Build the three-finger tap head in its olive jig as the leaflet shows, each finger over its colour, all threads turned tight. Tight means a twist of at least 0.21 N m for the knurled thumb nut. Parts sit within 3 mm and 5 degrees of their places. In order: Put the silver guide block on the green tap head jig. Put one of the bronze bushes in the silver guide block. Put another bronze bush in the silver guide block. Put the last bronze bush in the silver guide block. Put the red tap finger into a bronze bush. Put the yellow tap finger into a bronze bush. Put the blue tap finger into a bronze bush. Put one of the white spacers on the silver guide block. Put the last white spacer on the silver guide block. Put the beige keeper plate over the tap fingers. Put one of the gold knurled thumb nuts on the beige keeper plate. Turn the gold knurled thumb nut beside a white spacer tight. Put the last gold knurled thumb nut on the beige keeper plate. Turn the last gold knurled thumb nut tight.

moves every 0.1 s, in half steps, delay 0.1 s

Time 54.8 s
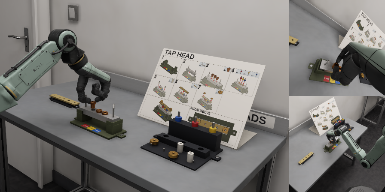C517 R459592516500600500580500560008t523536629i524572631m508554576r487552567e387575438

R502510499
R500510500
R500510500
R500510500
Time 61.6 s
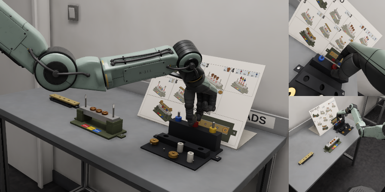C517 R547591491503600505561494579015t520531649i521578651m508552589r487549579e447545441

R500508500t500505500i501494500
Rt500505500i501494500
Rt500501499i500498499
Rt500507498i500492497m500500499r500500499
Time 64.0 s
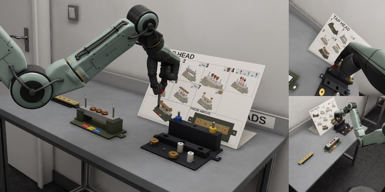C517 R513569500504600505561494579007t519537648i522571650m509554575r487552568e430558444

R399502529
R399506529
R399508529
R401508531
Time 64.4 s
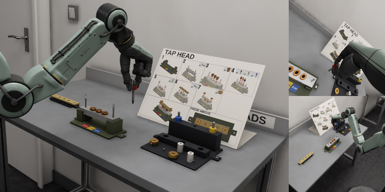C517 R491569507504600505561494579007t519536648i522571650m509554575r487552568e416566445

R402510529
R405514527
R412516526
R427516522500500503500
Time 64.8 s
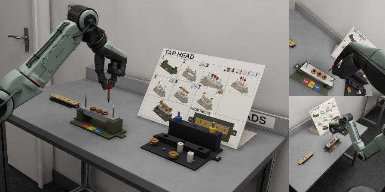C517 R470572513504600505561494579007t519537648i522571650m509554575r487552568e403571444

R443518516
R462520511
R481518505
R494510502
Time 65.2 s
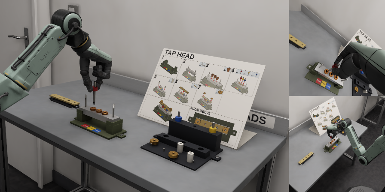C517 R459576516503600504561495579007t519536648i522571650m509554575r487552568e394574441

hold
R500500500
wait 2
R498504501497500500500
R497508503
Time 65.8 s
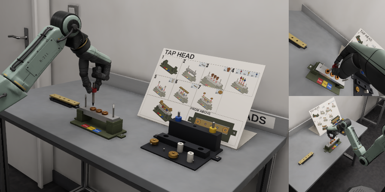C517 R459577516503600505561495579007t519537648i522571650m509554575r487552568e393574441

R498510504
R498510501
R497512500
R500512500t503516496
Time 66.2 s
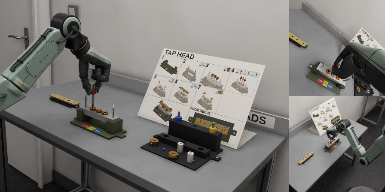C517 R458579517503600503561496579007t519537648i522571650m509554575r487552568e392574440

R500510500
R500510500
R500510500
R500510500
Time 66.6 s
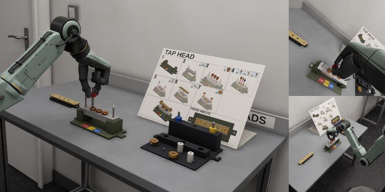C517 R458581517503600503561496579008t520536648i522571650m509554575r487552568e391575439

R500510500
R500512500
R500512500
R500510500
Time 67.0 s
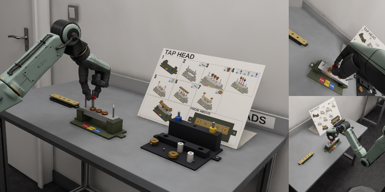C517 R458584517503600503561496579008t520536648i522571650m509554575r487552568e390575438

R500510500
R500510500
R499510498
R499510498
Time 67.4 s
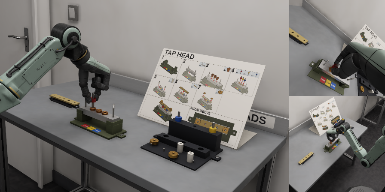C517 R458586517503600503561496579008t520536648i522571650m509554575r487552568e389575437

R500512500
R500512500
R500512500
R500510500
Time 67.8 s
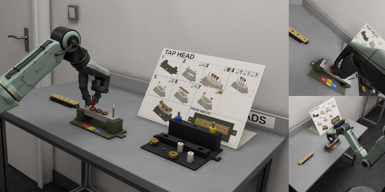C517 R458588516503600503561496579008t520536648i522571650m509554575r487552568e388575436

R500510500
R500510500
hold
hold
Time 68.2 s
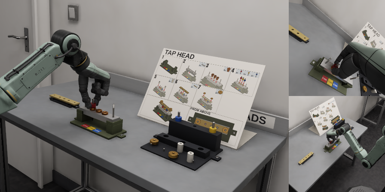C517 R458591516503600503561496579008t520536648i522571650m509554575r487552568e387576435

hold
R500500500t502509498i501492498
R500502500t499500500i500499500
Rt500499500i500501500
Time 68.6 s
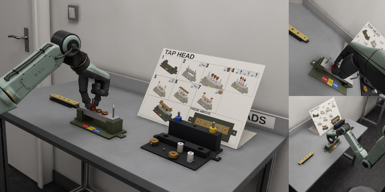C517 R458591516503600503561496579008t520536649i521572650m509554575r487552568e387576435

R500496500
R500478500t500499500i500501500
R506456498
R532444489t500495500i499505500m500500501r500500501
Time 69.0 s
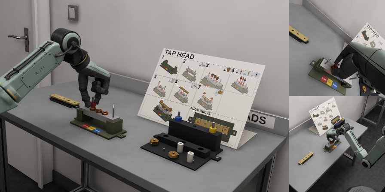C517 R458590516503600503561496579011t519534649i521573651m509554575r487552568e388576436

R560444479t500493500i498510500m500500502r500498505
R582458471t500490500i498512500m500499505r500497508
R592478467i499509500m500499507r500497508
R596490465t500497500m500496507r500499506
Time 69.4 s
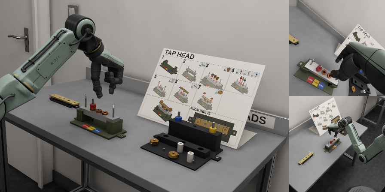C517 R472578511503600503561496579025t519525649i520584651m509554579r487549574e398573441

R596496465500502497500i500502499m499499507r500500504
R595502468t500501500m499500506
R594506466m500500503
R596506465m500501502
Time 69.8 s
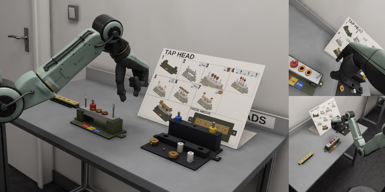C517 R494578504503600504562495579027t519524649i520588650m508552588r487548579e411568442

R597508466502500499500
R594508466m500501501
R594510466
R595510468
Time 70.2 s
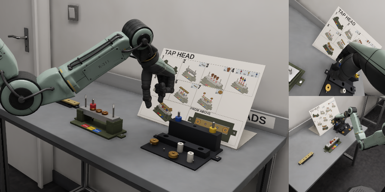C517 R512579497503600504562495579027t519524649i520588650m508552589r487548579e424562441

R594510466
R594508466
R595508468
R591506469
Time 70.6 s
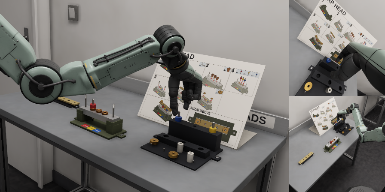C517 R536582489503600504562495579027t519524649i520588650m508552589r487548579e438553440

R585504471
R573502475
R559500480
R541500487
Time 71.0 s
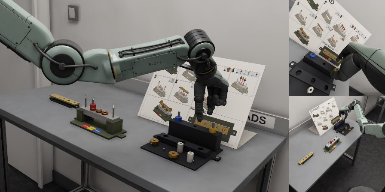C517 R554582482503600504562495579027t519524649i520588650m508552589r487548579e452539438

R528500493
hold
R503498500500500497500
hold
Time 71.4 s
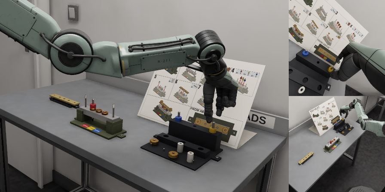C517 R559582480503600504562495579027t519524649i520588650m508552589r487548579e458532437

hold
R501516502t500502500
R501532502t500505500i500496500
R501540502501500502500t500505500
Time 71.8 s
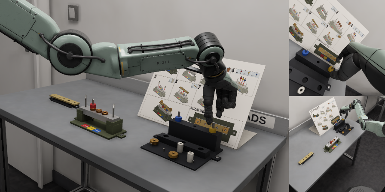C517 R559585481504600504562494579026t519526649i520588650m508552589r487548579e457533437

R503540500t500505500i500496500
R502532499t500504500i500496500
R500518500t500504500i500496500
R500506500t500504500i500496500
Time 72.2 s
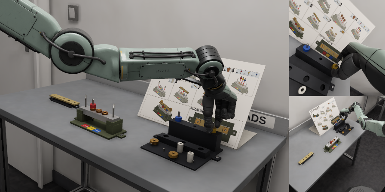C517 R560592481503600505562494578017t519532649i520583650m508552589r487548579e458532437

Rt500504500i500496500
Rt500504500i501496500
R498500501t500504500i501496500
Rt500505500i501496500
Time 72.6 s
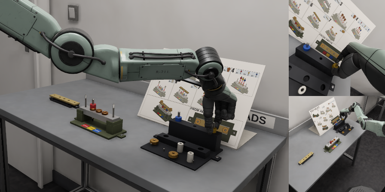C517 R560593481504600505562494578010t520536649i521578650m508553589r487548579e458532437

Rt500499500i500496500
Ri500496500
Rt500506498i500497499
Rt501514497i501493498m500500497r500500497
Rt502519495i502488496m500500496r500500496
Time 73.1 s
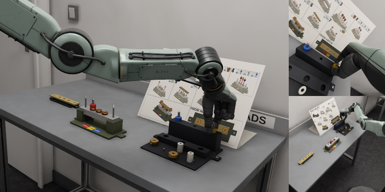C517 R559593481504600505562494578009t519536649i521575650m508553589r487548579e458532437

Rt502518495i502486495
Ri502485495m500500496r500500497
Rm500500496r500500497
Rm500500496r500500497
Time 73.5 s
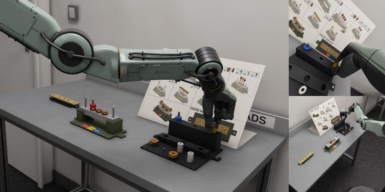C517 R559593481504600505562494578005t520539649i521574650m508553585r487548575e458532437

Rm500500496r500501497
Rm500500496r500501497
R501488502
R501474502m500501497r500501497
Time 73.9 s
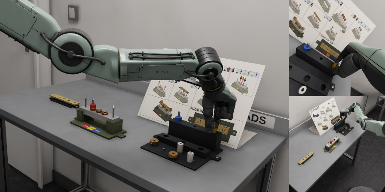C517 R559593481504600505562494578006t520539649i521574650m508553579r487549571e458532437

R500450500
R498430501
R482426507m500500499r500502499
R462434514
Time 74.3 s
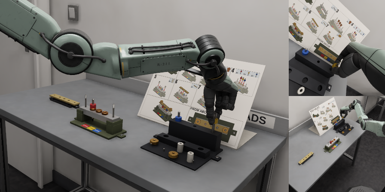C517 R559583481504600505562494578006t519539649i521574650m508554576r487550568e458532437

R442452517500500500500
R429470520
R420482525
R412484529
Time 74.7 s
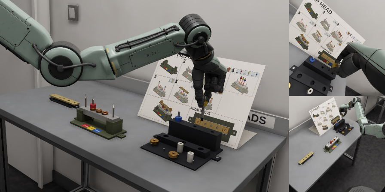C517 R548572484505600505562493578006t520539649i521574650m508554576r487552567e450542438

R405484530
R403486531
R403490531
R403492531
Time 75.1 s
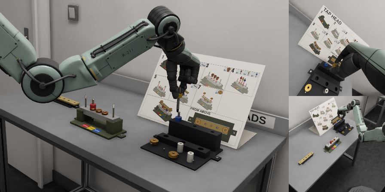C517 R528568491505600505562493578006t520539649i521574650m508554576r487552567e437554441

R403494531
R402496529
R401498531
R402500532
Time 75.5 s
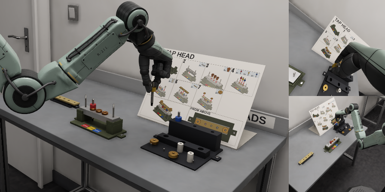C517 R507567498505600505562493578006t520539649i521574650m508554576r487552567e424562443

R402504532
R403508531
R405512530498498504500
R409518529
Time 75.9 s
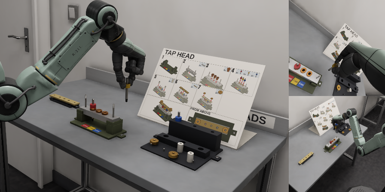C517 R486567505505600505562493578006t520539649i521574650m508554576r487552567e411568443

R420524525
R437528518
R456530513
R475526508
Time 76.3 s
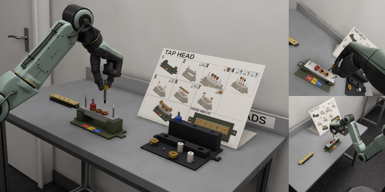C517 R469571509504600504561494579006t520539649i521574650m508554576r487552567e399572442

R488518505
R496510501
hold
hold
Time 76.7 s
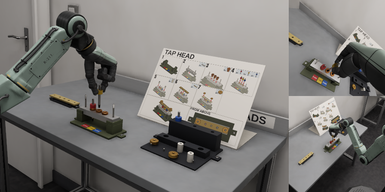C517 R464576511503600504561495579006t520539649i521574650m508554576r487552567e395574440

R500500500
R498504501
R498508501
R498510501
R500510500
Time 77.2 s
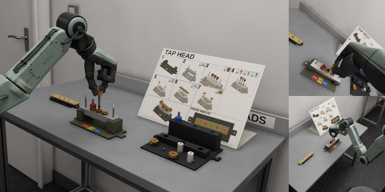C517 R464577511503600504561495579006t520539649i521574650m508554576r487552567e394574439

R500510500
R500510500502502499500
R499512498
R499512498
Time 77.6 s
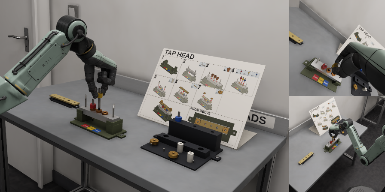C517 R464579511503600504561495579006t520539649i521574650m508554576r487552567e393574438

R500510500
R500510500
R500512500
R500512500t501517495
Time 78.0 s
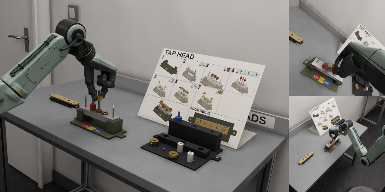C517 R464582511504600505562494578006t520539649i521574650m508554576r487552567e392575437

R500510500
R500510500
R500510500
R500510500
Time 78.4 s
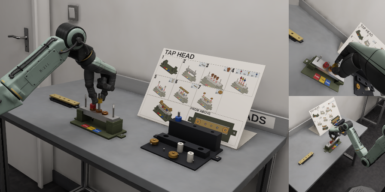C517 R464585511504600505562494578006t519539649i521574650m508554576r487552567e390575436

R500510500
R500510500
R499512498
R499512498
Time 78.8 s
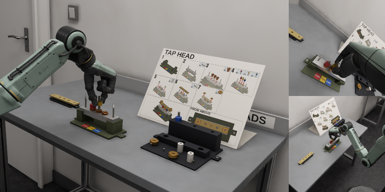C517 R464587511504600505562494578006t519539649i521574650m508554576r487552567e389575435

R500510500
R500510500
R500510500
R500510500
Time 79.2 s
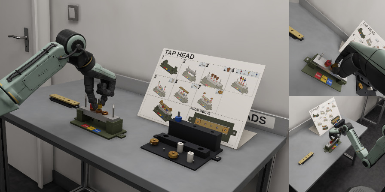C517 R464590511504600505562494578006t519539649i521574650m508554576r487552567e388576434

R500506500
R500502500
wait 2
R500502500t501510497i502491497
Rt500502500i500498500
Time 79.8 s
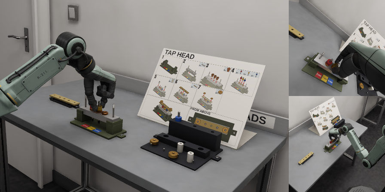C517 R464591511504600505562494578006t519539649i521574650m508554576r487552567e388576434

Rt500499500i500501500
R500498500
R503480500t500499500
R510454499t500499500i500501500
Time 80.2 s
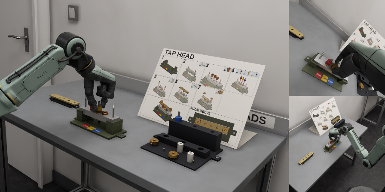C517 R464591511504600505562494578009t519538649i521577650m508554576r487552567e388576434

R530434496t500496500i499504500
R552428491t501491500i499508500m500500502r500498505
R573440488t501489500i499511500m500498509r500499506
R591458487t500491500m500498509r500499506
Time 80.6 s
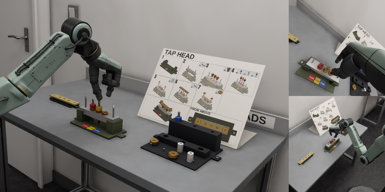C517 R469581510504600505562494578013t519535649i520579650m508554576r487552568e397573439

R598476486i500503500m500499509r500499506
R599490485t500498500m499501506r500498505
R600500482r500498504
R600508482
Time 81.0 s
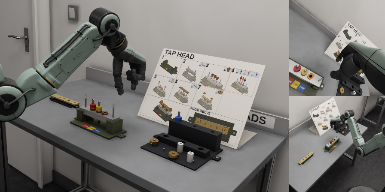C517 R491573507503600505562494578026t519525649i520588650m508552588r487549577e413567444

R599516485m500500501r500500502
R599520485500500497500r500500501
R595524486
R588526487500500497500
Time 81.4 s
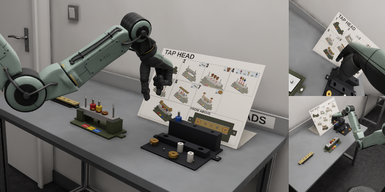C517 R511575504503600505562495579027t519524649i520588650m508552589r487548580e427560445

R573526488
R558522491
R540518495
R526514497
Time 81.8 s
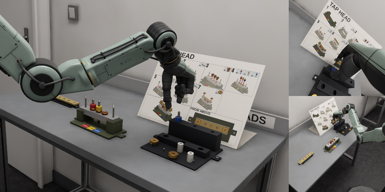C517 R530581501503600505561495579027t519524649i520588650m508552589r487548580e437553445

R512508498
hold
hold
hold
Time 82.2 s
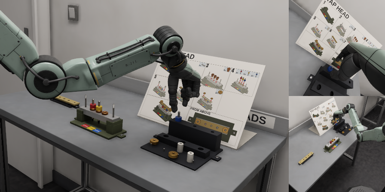C517 R534582500504600505561494579027t519524649i520588650m508552589r487548580e439551444

hold
R500516503t500505500i499497500
R500532503t500506500i500496500
R500542503t500506500i500495500
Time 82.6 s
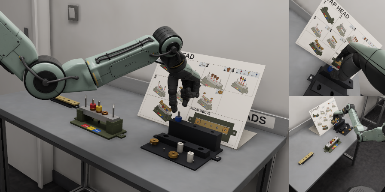C517 R534583500504600505561494579027t519524649i520588650m508552589r487548580e438552444

R500540503t500505500i500495500
R500530503t500505500i500495500
R501518502t500505500i500495500
Rt500505500i501495500
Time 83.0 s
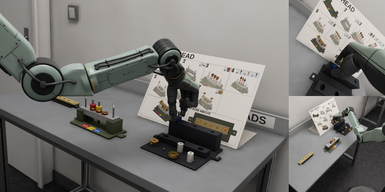C517 R534591501504600505561494579016t519532649i520583650m508552589r487548580e437553444

Rt500505500i501495500
Rt500505500i501495500
Rt500501499i500495500
Rt500503499i500499500
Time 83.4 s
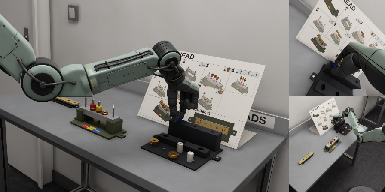C517 R534593501504600505561494579008t520537649i521577650m508552590r487548580e437553444

Rt501509498i501493498m500500498r500500499
Rt501515496i502488496m500500496r500500496
Rt501518495i502484495
Rm500500496r500500496
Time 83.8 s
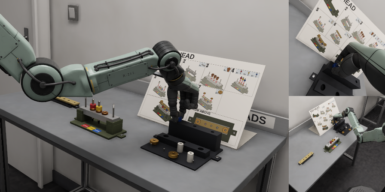C517 R534593501504600505561494579006t520538649i521575650m508553588r487548578e437553444

Rt501513497i501489497m500500496r500500497
R500498500t501509498i501494498m500500496r500500497
R500486500m500500496r500500497
R500470500i501493498m500500496r500501497
